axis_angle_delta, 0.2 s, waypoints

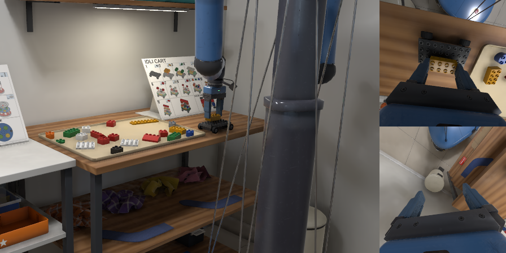R 325 -304 145, 0 0 -100, 34 94 0, 94. L 447 13 65, 0 0 -100, -41 91 0, 62. Base. Camera -1282 786 487, 90 -35 -25, -35 -94 4

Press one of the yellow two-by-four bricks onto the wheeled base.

left position: 0.0 0.0 -0.3; gripper: 5.3
base: 0.0 0.0 0.0
